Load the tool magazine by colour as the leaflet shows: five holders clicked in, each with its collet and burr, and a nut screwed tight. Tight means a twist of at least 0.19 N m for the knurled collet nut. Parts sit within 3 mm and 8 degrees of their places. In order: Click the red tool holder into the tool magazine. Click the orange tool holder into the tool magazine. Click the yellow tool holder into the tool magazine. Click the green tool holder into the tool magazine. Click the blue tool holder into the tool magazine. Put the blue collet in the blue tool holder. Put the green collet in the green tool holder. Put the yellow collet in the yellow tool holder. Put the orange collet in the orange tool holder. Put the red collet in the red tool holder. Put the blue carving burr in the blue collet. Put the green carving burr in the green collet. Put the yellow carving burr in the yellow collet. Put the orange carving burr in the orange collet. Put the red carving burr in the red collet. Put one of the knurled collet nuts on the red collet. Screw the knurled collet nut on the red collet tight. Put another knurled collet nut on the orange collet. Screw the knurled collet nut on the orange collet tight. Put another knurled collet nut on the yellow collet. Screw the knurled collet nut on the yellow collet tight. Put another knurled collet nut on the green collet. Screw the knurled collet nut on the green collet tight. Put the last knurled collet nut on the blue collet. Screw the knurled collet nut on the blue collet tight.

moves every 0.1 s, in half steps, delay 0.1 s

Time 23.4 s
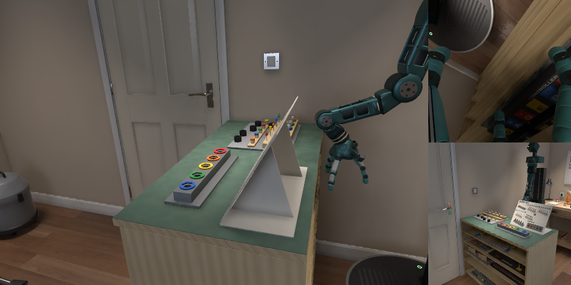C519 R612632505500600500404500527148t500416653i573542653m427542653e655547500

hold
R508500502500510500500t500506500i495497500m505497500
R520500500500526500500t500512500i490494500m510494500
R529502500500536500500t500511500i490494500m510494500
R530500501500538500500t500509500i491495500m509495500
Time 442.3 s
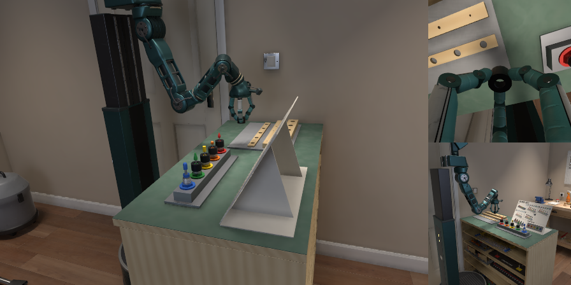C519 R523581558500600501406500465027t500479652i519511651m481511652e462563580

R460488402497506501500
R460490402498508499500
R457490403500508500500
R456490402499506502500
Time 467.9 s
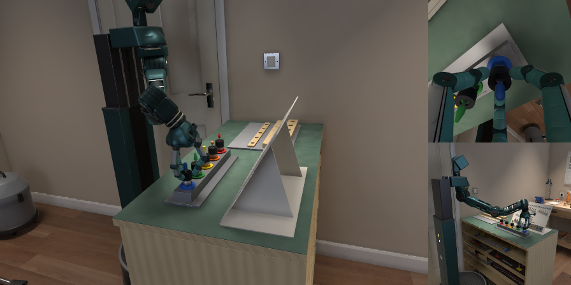C519 R473593458500600500401500486036t500474651i523513652m477513652e445558518

R500500500500444500500t500498501i502501501
R501500498500448500500m499501501
R500498500500464500500
hold
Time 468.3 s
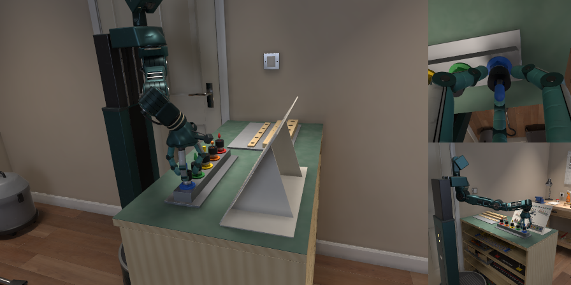C519 R473593458500600500415500448040t500472652i525514653m475514652e446542514

R499502502
hold
Rt500501500i498499500m502499500
Rt500504500i496497500m505497500
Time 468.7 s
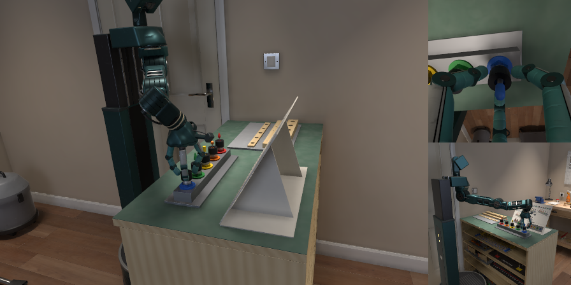C519 R472593458500600500416500445041t500471652i525514653m475515653e446538513

R500502500
Rt500504500i495497500m505497499
Rt500501500i498499499
Rt500509497i488493494m513492494
R502502501t500517492i478487487m523487487
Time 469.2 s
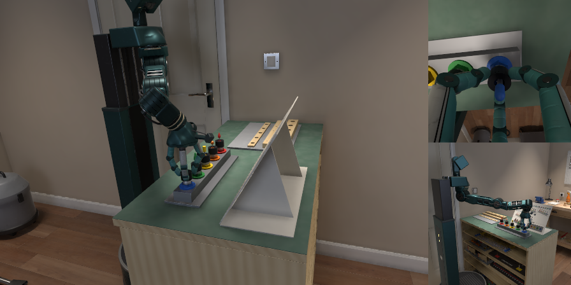C519 R472594458500600500416500446031t500476652i520512653m479512653e446538513

R500502500500516500500t500520490i474485484m527485483
R500500500500538500500t500518491i476486486m525486485
R500500500500550500500
R502500501500554500500
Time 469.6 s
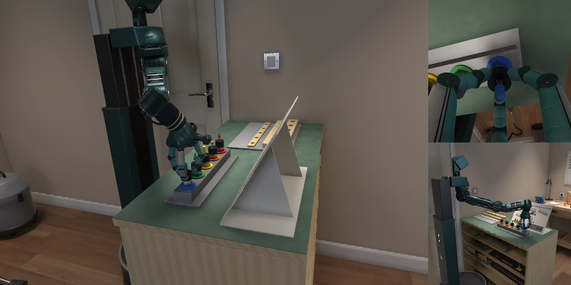C519 R472594458500600500408500461028t500478651i519511651m481511652e446545514

R500500500500568500500
R500500500500590500500
R500500500500606500500
R502500501500612500500
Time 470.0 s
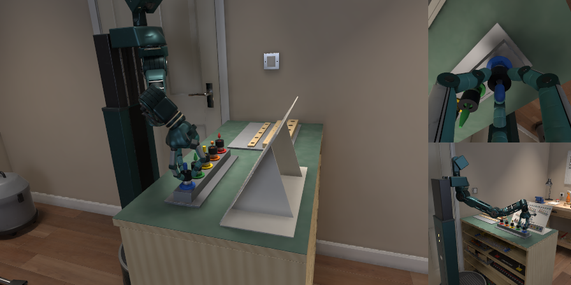C519 R472594458500600500401500516028t500478651i519511651m481511652e445560519

R502500501500614500500
R502500501499614502500
R502500501497590501500
R502500501498546499500
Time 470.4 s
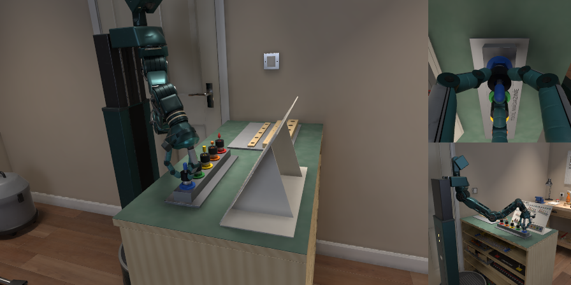C519 R472594458500600500444500583028t500478651i519511651m481511652e448571526

hold
hold
R502498501t500514494i482490491m519489490
Rt500505498i494496497m507496497
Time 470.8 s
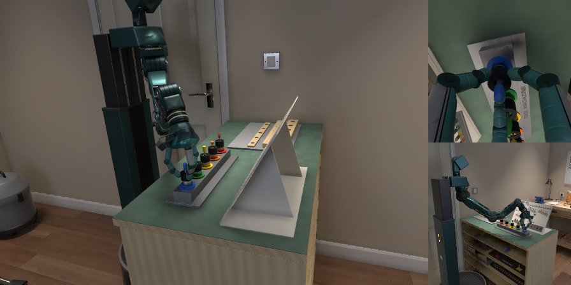C519 R472594458501600500454501589028t500478651i519511651m481511652e450572527

R502496501t500499500i501500500m499500500
R500496500500492500500t500499500
R500498500502454501500t500498500i501500500m499501500
R500500500502412501500t500498500i501501500m498501500
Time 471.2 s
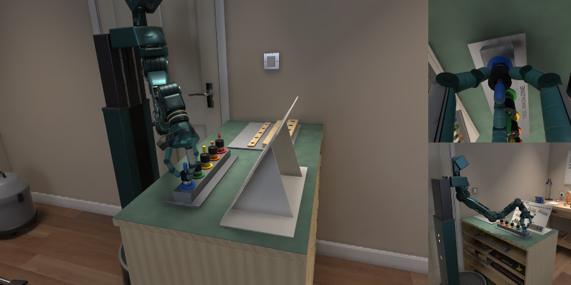C519 R473594458500600500449500586032t500476652i521512652m479512652e450572527

R500500500500390500500t500497500i502501500m497502500
R498500499498386499500i501501499
R499498497501386498500t500500499
R501498498501390498500t500499500i501501500m499501500
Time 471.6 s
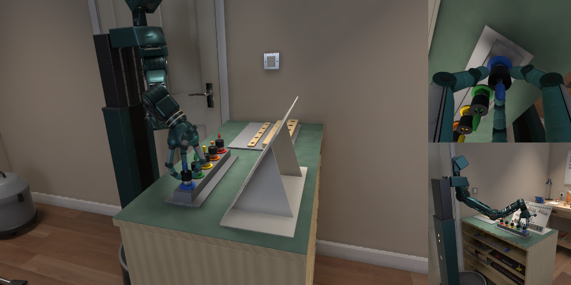C519 R472594458499600500403499524038t500472652i523513652m476514652e446565522

R500498500501410498500i502501501m499501500
R500500500501432498500
R500500500500444500500t500499501
R500500500500448500500
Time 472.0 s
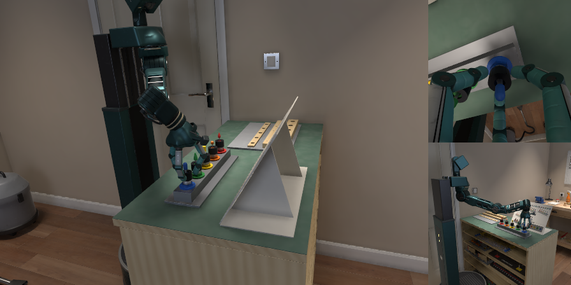C519 R473594458500600500407500464040t500472652i525514652m475514652e445550516

R500500500500464500500
hold
R499500502
hold
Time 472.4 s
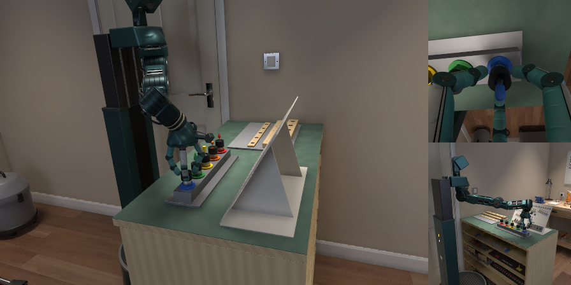C519 R473594458500600500416500445041t500471653i525514653m475514652e447537513

hold
R500502500t500502500i498499500m501499500
Rt500505500i496497500m504498500
R500502500t500505500
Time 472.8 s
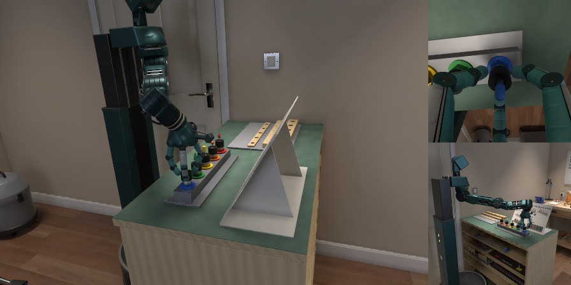C519 R472594458500600500416500446039t500472653i524514653m476514652e446538513

Rt500505500i495497500m504498500
Rt500505498i494497498m506497498
R500502500500504500500t500512494i484491492m515491492
R500502500500520500500t500516492i480488488m520489489
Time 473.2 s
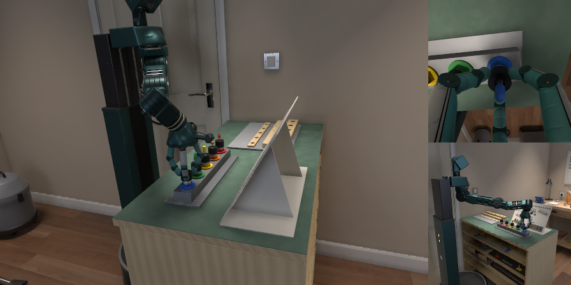C519 R473594458500600500416500446030t500477652i520512653m479512652e446538513

R500500500500540500500t500514494i483490490m517490491
R500500500500550500500i483490491
R500498500500552500500t500514494m517490491
R500500500500568500500i482490491
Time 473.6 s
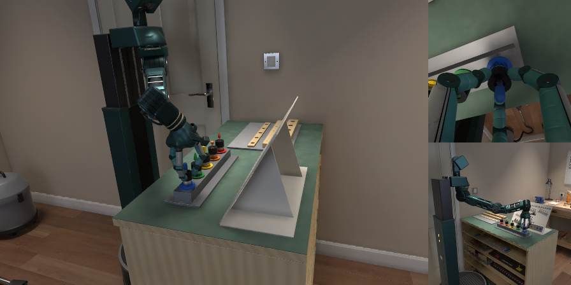C519 R473594458500600501404500472028t500478652i519511652m480511651e445550516

R500500500500592500500
R500500500497608501500
R502500501499614502500t500516493i480488489m520488489
R502500501500614500500t500518492i477487487m523487487
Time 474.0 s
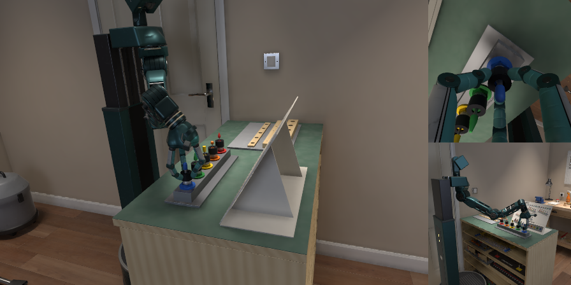C519 R472594458500600500408500538028t500478652i519511652m480511651e445564522

R502500501500614500500t500520490i475486484m525486485
R502498501498584499500
R502498501498540499500i476486485
Rt500519491m524486486
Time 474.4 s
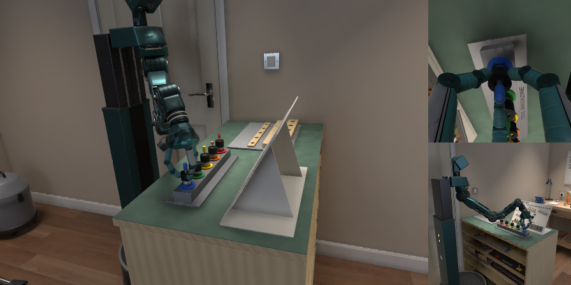C519 R472594458501600500453501588028t500478652i519511651m481511651e450572527

Rt500516493i479488489m520488489
Rt500512495i484491492m516491492
Rt500506498i492495497m508495497
Rt500501500i499500500m501500500
Rt500499500i501500500m499500500
R500498500t500499499i501500499m499501499
R500498500502472501500t500498499i501501499m499501499
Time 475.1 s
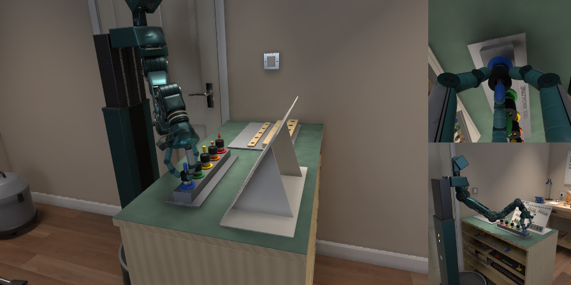C519 R473594458501600500454501589032t500476652i521512652m479512652e450572527

R499498502502428501500t500497499i502501499m498501499
R499498502500396500500t500497500m498501500
R498500499498386499500t500499500
R499500497500386500500t500499501i501501501m499501501
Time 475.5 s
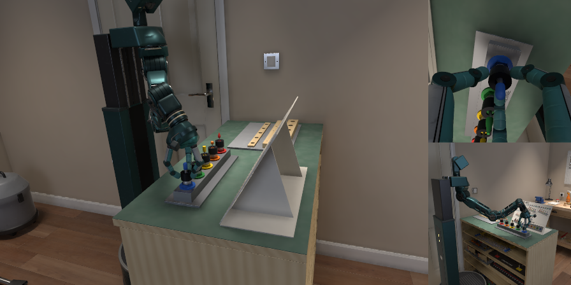C519 R473594458500600500414500551037t500473651i523513651m477513651e447569524

R501500498501386498500t500498501i502501501m498501501
R500498500501402498500
R500498500501426498500
R500500500500440500500
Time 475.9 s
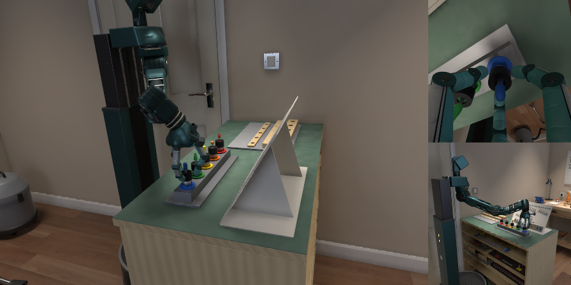C519 R473594458500600500402500478040t500471652i525514652m475514652e445555517

R500500500500446500500
R500500500500456500500
hold
R499500502500494500500
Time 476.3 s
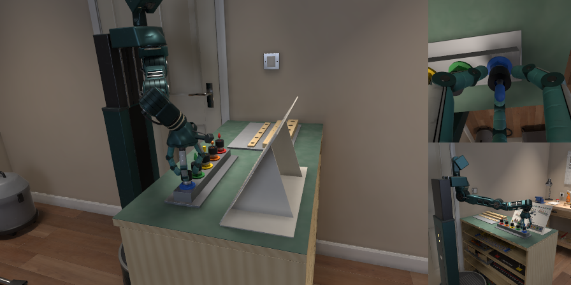C519 R473594458500600500416500446041t500471652i525514652m475514652e446540513

hold
R500500500
hold
hold
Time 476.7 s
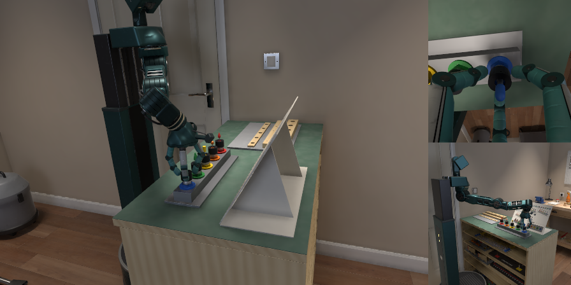C519 R473594458500600500416500445041t500471652i525514652m475514652e446538513

Rt500505500i496498500m504498500
R500502500
Rt500505500i496498500m504498500
Rt500504500i496498500m504498500
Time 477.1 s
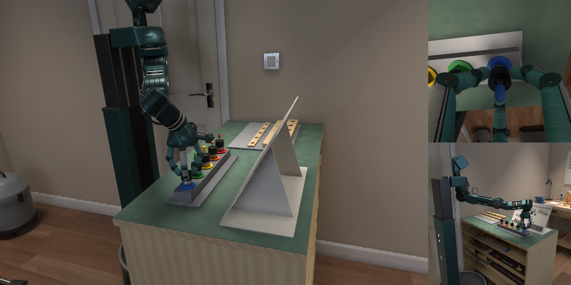C519 R473594458500600500416500446034t500475652i522513652m478513652e446538513

Rt500510496i488493494m512493494
R500502500500504500500t500519490i476486485m524486485
R500502500500520500500t500522488i472484482m528484482
R500500500500538500500t500520490i475486485m525486485
R500498500500548500500t500520490i475486485m525485485
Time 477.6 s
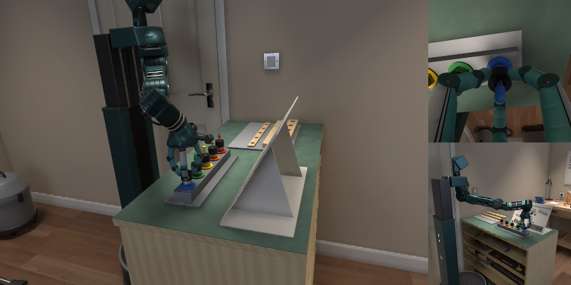C519 R473594458500600500413500451028t500478651i519511651m480511651e446542514

R500498500500552500500m526485484
R500500500500566500500
R500500500500588500500
R500500500500606500500
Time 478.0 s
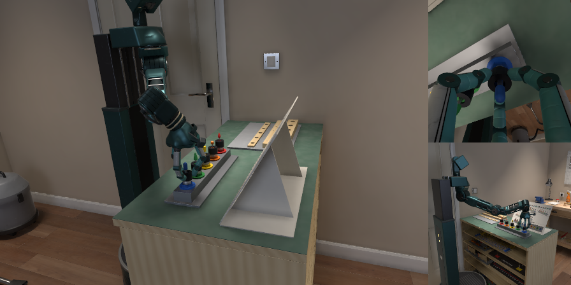C519 R473594458500600501401500489028t500478651i519511651m480511651e445556518

R500500500500614500500
R502500501499614502500
R501500503499614502500
R502498501498588499500
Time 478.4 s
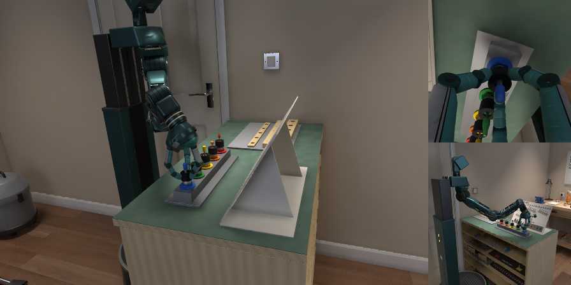C519 R472594458500600501423500564028t500478651i519511651m480511651e447569525

R502498501498546499500
hold
hold
Rt500515493i480489489m520488489
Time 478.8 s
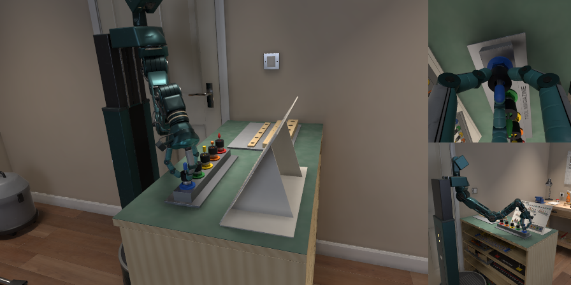C519 R472594458501600499455501589028t500478651i519511651m480511651e450572528

Rt500505498i493496497m507496497
R502496501t500499500i501500500m499500500
R500496500500492500500t500499500
R500496500502454501500t500499500i501501500m499501500
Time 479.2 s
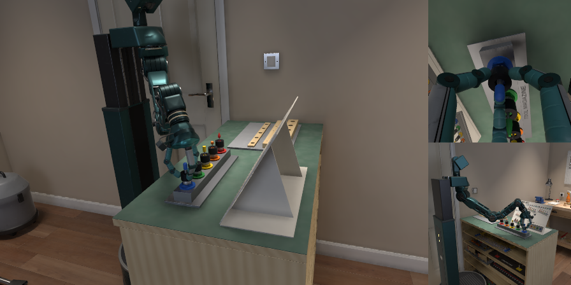C519 R473594458500600500454501589032t500476652i521512652m479512652e450572527

R499498502502412501500t500498500i501501500m499501500
R500500500500390500500t500497500m498501500
R498502499501384498500
R498500499501386498500i501501500
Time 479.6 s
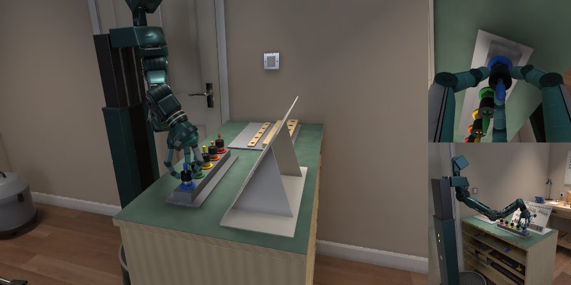C519 R473594458499600500410499544036t500474652i523513652m477513652e447568524

R500498500501390498500t500499500m499501500
R500498500501410498500t500499500i502501500m498501500
R500498500501434498500t500498500
R500500500500446500500
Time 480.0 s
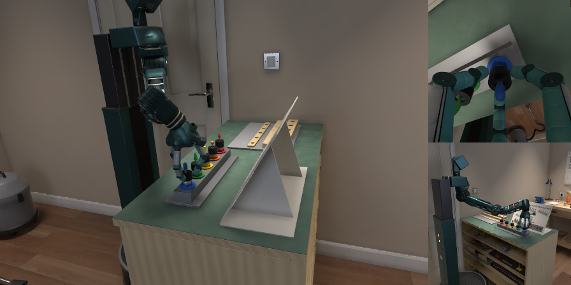C519 R473594458500600501403500474039t500472652i524514652m476514652e445553517

R501500498500448500500
R502500501500462500500
hold
hold
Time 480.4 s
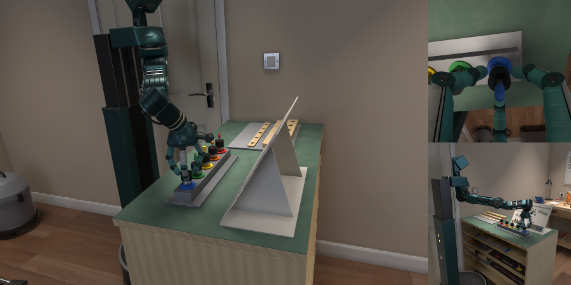C519 R473594458500600501416500445041t500471652i525514652m475514652e447537513

hold
Rt500503500i497499500m502499500
R498502499t500504500i496498500m503498500
Rt500504500
Rt500504500i496498500m503498500
R500500500t500504500i497498500m503498500
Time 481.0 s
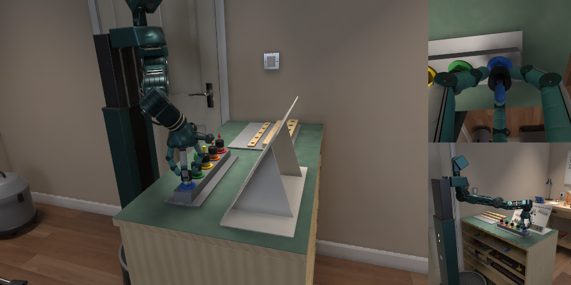C519 R473594458500600501416500446035t500474652i522513652m477513652e447537513

R500500500500502500500t500499500i501500500m503498500
R500500500500520500500t500505498i493496497m506496497
R500502500500540500500t500516493i480489489m519489490
R500502500500550500500t500524488i472484482m528484482
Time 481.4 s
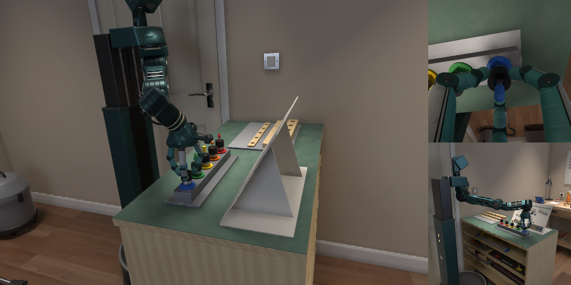C519 R472594458500600500411500454031t500476652i520511652m479512652e446540513

R502500501500550500500t500525487i470483480m530483480
R499500502498564499500t500519491i477487487m523486486
R500500500498590499500t500516493i480488489m520488489
R500500500500608500500
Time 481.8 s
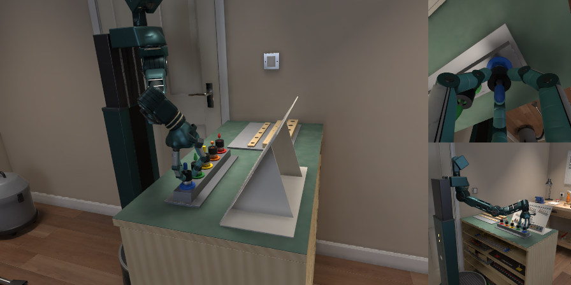C519 R472594458500600500400500497028t500478651i519511651m480511651e445556518

R502500501500612500500t500519491i477487486m523486486
R502500501500614500500t500521489i475485484m526485484
R502500501500614500500t500523488i472484482m528484482
R502500501500590500500
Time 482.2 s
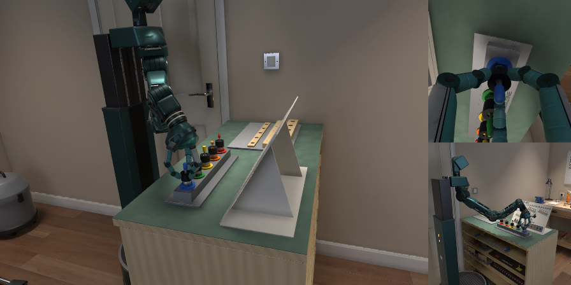C519 R472594458501600500430500571028t500478651i519511651m480511651e447569525

R502500501499544502500
R503500499499512502500
Rt500520490i475485485m525485485
Rt500516492i479488488m521488488
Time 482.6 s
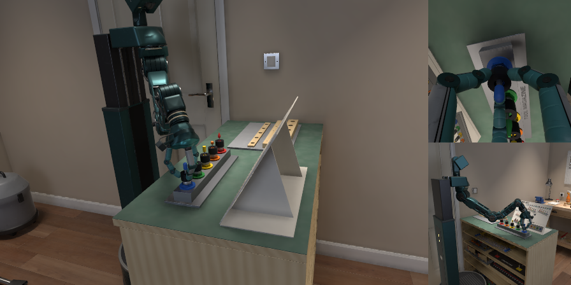C519 R472594458500600499455501589028t500478651i519511651m480511651e450572527

R502498501t500509497i489494495m511493495
Rt500501500i499500500m501500500
Rt500499500i501500500m499500500
R500498500i501500500m499501500
R500498500502474501500t500498499i501500499m499501499
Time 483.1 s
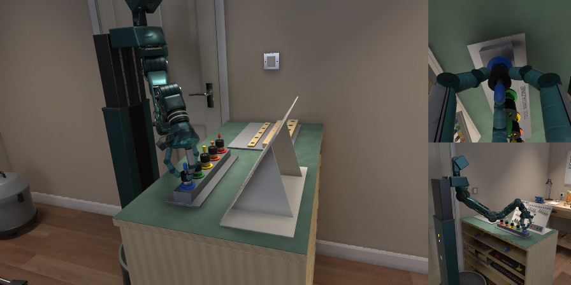C519 R472594458500600499454501589032t500476652i521512652m479512652e450572527

R500498500502430501500t500498499i501501499m498501499
R500498500500398500500t500498500
R498500499501388498500t500499500
R498500499501386498500i501501500
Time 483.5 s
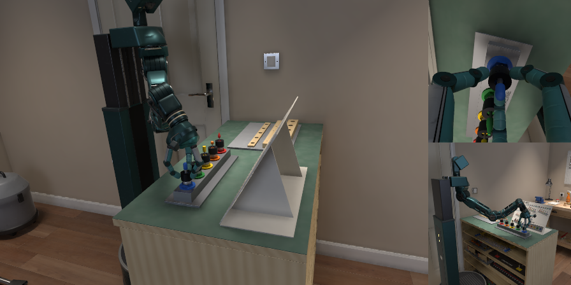C519 R473594458499600500415500553036t500474651i522513651m477513651e447569525

R500500500501386498500m499500501
R500498500501400498500t500498501i502501501m499501501
R500498500501424498500i502501501
R501498498500440500500t500498501m499501501
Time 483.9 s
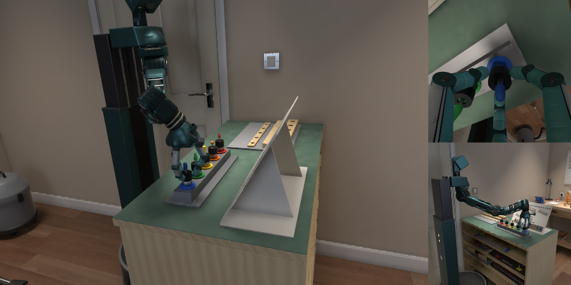C519 R472594458500600500402500480039t500473652i524514652m476514652e445556518

R501500498500446500500
R500500500500454500500
R499500502500474500500
hold
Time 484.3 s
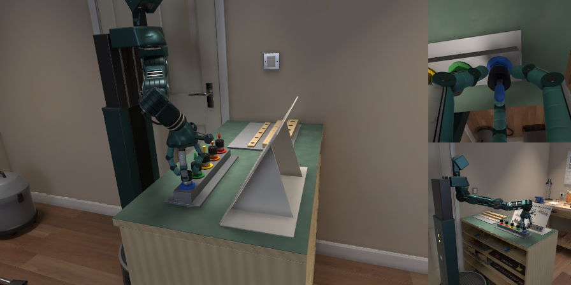C519 R472594458500600500416500446041t500471652i525514652m475515653e446539513

hold
Rt500501500m501499500
R502502501t500505500i496498500m505497500
hold
R500502500t500505500m505497500
